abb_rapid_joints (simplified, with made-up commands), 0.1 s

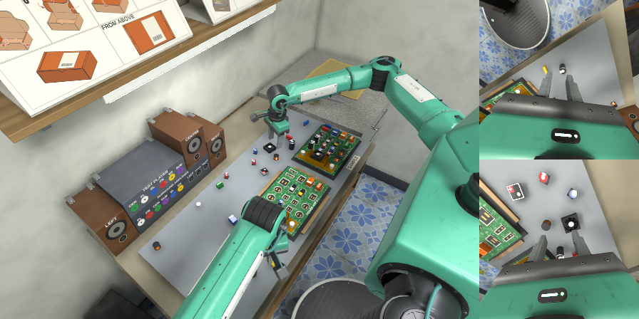R joints 91 45 -98 94 -90 83 -16, 627 -252 88, 0 0 -100, 91 -41 0, 52. L joints 96 59 -90 142 -84 91 -138, 362 217 168, 0 0 -100, 66 75 0, 29. Torso joints 646. Base. Camera 199 467 867, 45 -52 -73, -78 -62 -4
T_ROB_R: MoveAbsJ [90.5,44.6,-97.7,93.9,-90.1,82.6,-16.4], v10, fine, tool0;
T_ROB_R: g_MoveTo 51.6;
T_ROB_L: MoveAbsJ [95.8,58.7,-89.6,141.7,-84.0,91.0,-137.9], v10, fine, tool0;
T_ROB_L: g_MoveTo 28.6;
Set_torso [646.2];
Set_base [0.0,0.0,0.0];

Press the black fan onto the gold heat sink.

T_ROB_R: MoveAbsJ [88.0,42.6,-98.0,87.5,-91.3,80.1,-30.0], v300, fine, tool0;
T_ROB_L: MoveAbsJ [95.8,58.7,-89.6,141.8,-84.0,91.0,-137.9], v10, fine, tool0;
